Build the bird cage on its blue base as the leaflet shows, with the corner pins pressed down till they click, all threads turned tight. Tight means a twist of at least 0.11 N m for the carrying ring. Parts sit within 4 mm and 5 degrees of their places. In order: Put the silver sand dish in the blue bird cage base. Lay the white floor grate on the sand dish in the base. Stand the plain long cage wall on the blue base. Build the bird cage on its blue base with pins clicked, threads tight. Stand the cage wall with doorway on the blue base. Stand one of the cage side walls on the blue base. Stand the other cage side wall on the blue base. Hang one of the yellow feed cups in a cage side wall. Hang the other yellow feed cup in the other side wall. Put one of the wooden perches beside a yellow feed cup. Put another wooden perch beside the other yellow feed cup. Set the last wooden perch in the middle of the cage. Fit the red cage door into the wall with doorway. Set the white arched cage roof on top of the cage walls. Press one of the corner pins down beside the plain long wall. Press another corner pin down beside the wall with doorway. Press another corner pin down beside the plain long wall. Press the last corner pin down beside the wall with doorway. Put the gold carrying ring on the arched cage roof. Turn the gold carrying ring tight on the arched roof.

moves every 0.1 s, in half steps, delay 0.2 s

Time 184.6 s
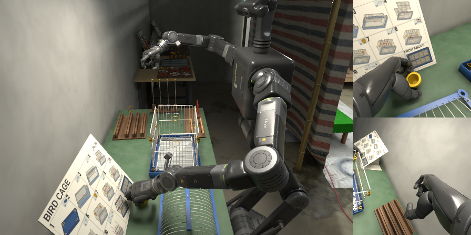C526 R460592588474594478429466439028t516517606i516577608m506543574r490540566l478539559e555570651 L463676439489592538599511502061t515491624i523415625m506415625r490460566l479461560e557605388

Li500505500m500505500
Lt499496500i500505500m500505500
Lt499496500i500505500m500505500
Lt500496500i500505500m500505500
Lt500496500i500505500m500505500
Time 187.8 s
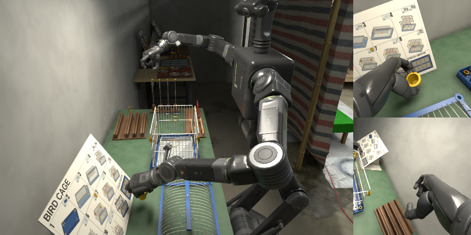C526 R460592588474594478429466439028t516517606i516577608m506543574r490540566l478539559e555570651 L463664438489592538599511502041t515482624i523427625m506426625r490457556l478458551e559599386

hold
hold
hold
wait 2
L498462527
L496424554
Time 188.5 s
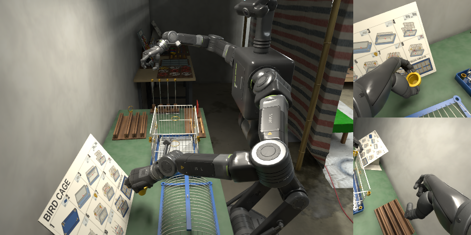C526 R460592588474594478429466439028t516517606i516577608m506543574r490540566l478539559e555570651 L463661438489592538599511502041t515482624i523427625m506426625r490457556l478458551e559598385

L495402573500502500500
L495402575
L495402573
L496402571e453492516
L495400573
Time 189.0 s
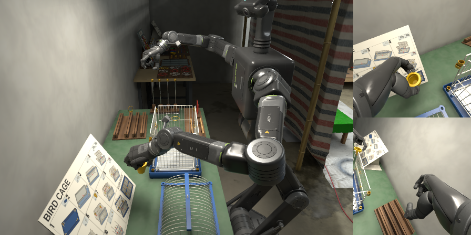C526 R460592588474594478429466439028t516517606i516577608m506543574r490540566l478539559e555570651 L462641454490592538599511501041t515482624i523427625m506426625r490457556l478458551e553598387

L495402573
L497406574
L499408575
L505412581503502499500
L512420586
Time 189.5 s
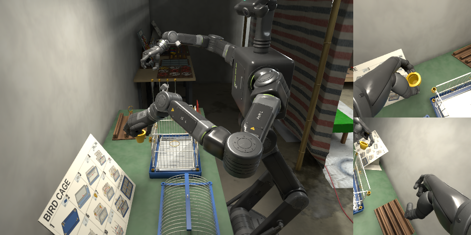C526 R460592588474594478428466439028t516517606i516577608m506543574r490540566l478539559e555570651 L461617473490592538599510501041t515482624i523427625m506426625r490457556l478458551e538596394

L523436595e428480554
L534452601
L546476603
L554494605
L561510603500502500500
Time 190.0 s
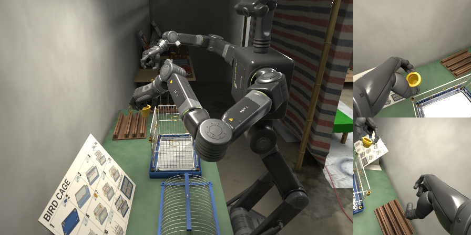C526 R460592588474594478428466439028t516517606i516577608m506543574r490540566l478539559e555570651 L467603496491592539600510501041t515482624i523427625m506426625r490457556l478458551e520592408

L564518600
L565522598e452510584
L564520595e456508592
L564520595e460508598
L563522597e465512607
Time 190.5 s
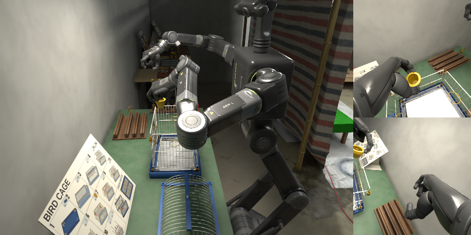C526 R460592588474594478428466439028t516517606i516577608m506543574r490540566l478539559e555570651 L482607522491592539600510500041t515482624i523427625m506426625r490457556l478458551e508595429

L559532591501502498500e474512599
L550544582e481498583
L531560559e492504555
L515572540502500501500e502522533
L505580526e510540519
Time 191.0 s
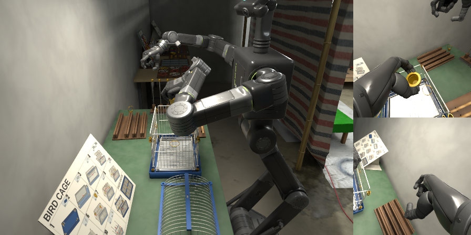C526 R460592588474594478428466439028t516517606i516577608m506543574r490540566l478539559e555570651 L494617543492592539600509499041t515482624i523427625m506426625r490457556l478458551e502596451

L505576521e511540515
L503550514
hold
hold
hold
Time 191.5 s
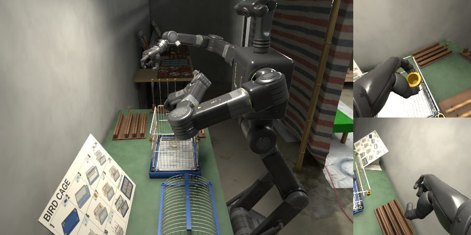C526 R460592588474594478429466439028t516517606i516577608m506543574r490540566l478539559e555570651 L495632549492592539600509499041t515482624i523427625m506426625r490457556l478458551e504604453

hold
hold
L501498496
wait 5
L501498496
hold
hold
hold
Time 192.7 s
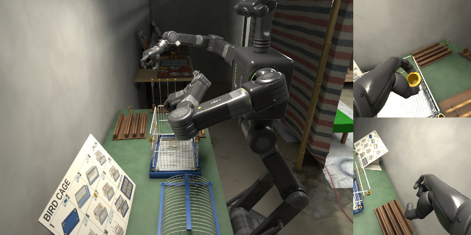C526 R460592588474594478429466439028t516517606i516577608m506543574r490540566l478539559e555570651 L495632548492592539600509499041t515482624i523427625m506426625r490457556l478458551e504604453

L503514499
L502530501
L501540503500498500500
L501538503
L501534503
L501528503
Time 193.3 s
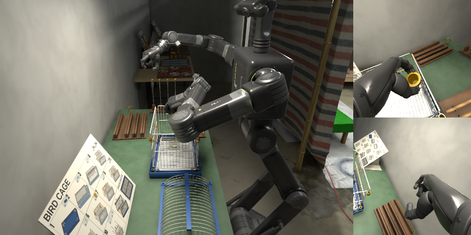C526 R460592588474594478429466439028t516517606i516577608m506543574r490540566l478539559e555570651 L495638549492592539600509500041t515482624i523427625m506426625r490457556l478458551e506608453

L502516501t502486498i499507499m500507499e500502504
hold
hold
hold
Lt500493499i500504499m500504499
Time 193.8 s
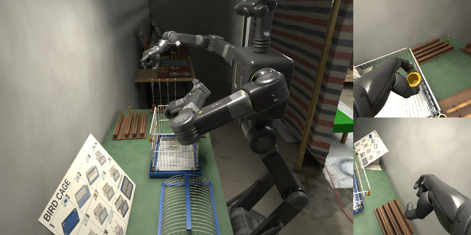C526 R460592588474594478428466439028t516517606i516577608m506543574r490540566l478539559e555570651 L495643549491592539600509500041t516482624i523427625m506426625r490457556l478458551e506609453

Lt499500500i500501500m500501500
Lt500501500i500499500m500499500
Lt500501500i500498500m500498500
Lt500502500i500497500m500498500
Lt500503500i500497500m500497500
Lt500505500i500494500m500494500r500501504l500501503
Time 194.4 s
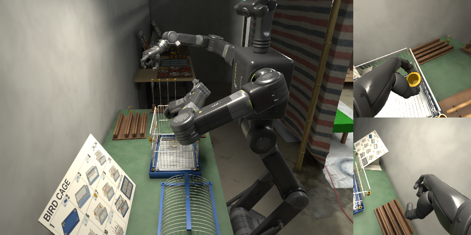C526 R460592588474594478429466439028t516517606i516577608m506543574r490540566l478539559e555570651 L495643549491592539600509500045t515484624i524425625m506424626r490457556l478458551e506609453

L501498498t500503500
Lr500502507l501502506
Ll500501504
L501488496r500500503l500500503
L501470492r500500502l500500502
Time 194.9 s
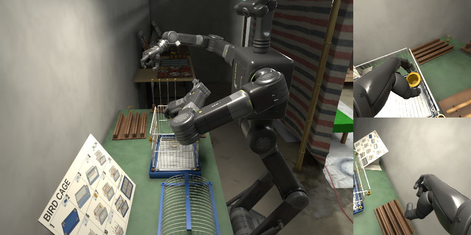C526 R460592588474594478429466439028t516517606i516577608m506543574r490540566l478539559e555570651 L495643549491592539600509500055t515488624i524419625m506418626r490459562l479460555e506609453

L501440486r500500502
L503412475e484456492
L500392466l501500501e482440486
L499386459498502499500r500501501e483434478
L486396447491506495500
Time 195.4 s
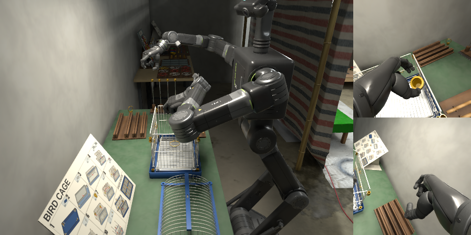C526 R460592588474594478429466439028t516517606i516577608m506543574r490540566l478539559e555570651 L494633547491592539600509500055t515488624i524418625m506418626r490459565l478460558e505605452

L467414431485514490500l500501501
L449434416482522486500
L444448406484526487500
L445456397485526488500
L451462393491526490500
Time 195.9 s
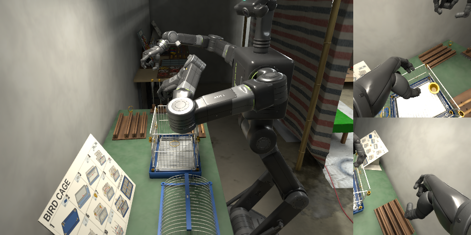C526 R460592588474594478429466439028t516517606i516577608m506543574r490540566l478539559e555570651 L487609530502595530599502489055t515488624i524418625m506418626r490460566l479461560e504588435

L454464392493526495500
L457468389498526499500
L460472388499526504500
L465474386502526507500e561496421
L468476383502524511500
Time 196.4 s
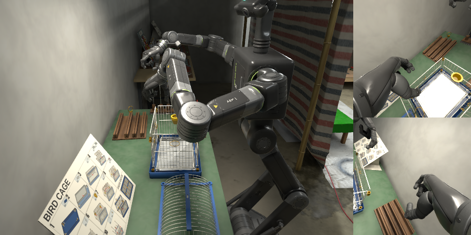C526 R460592588474594478429466439028t516517606i516577608m506543574r490540566l478539559e555570651 L475600504512597523594496467055t515488624i524418625m506418626r490460566l479461560e515585413

L471476381504520517500
L475480383502518522500
L477480382503518527500
L482480381502516529500
L487482379498514532500
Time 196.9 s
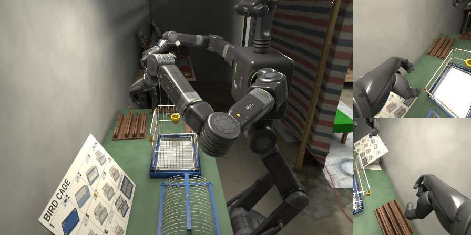C526 R460592588474594478429466439028t516517606i516577608m506543574r490540566l478539559e555570651 L467595475503597523586509450055t515488624i524418625m506418626r490460566l479461560e532586396

L490488381497510535500
L492494381494510538500
L496496406494506532500
L500498451
L501498486498500506500
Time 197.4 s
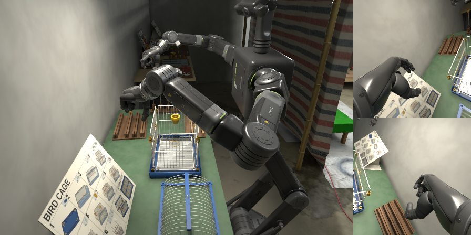C526 R460592588474594478429466439028t516517606i516577608m506543574r490540566l478539559e555570651 L462592446478595522575531442055t515488624i524418625m506418626r490460566l479461560e553586385

hold
hold
hold
hold
hold
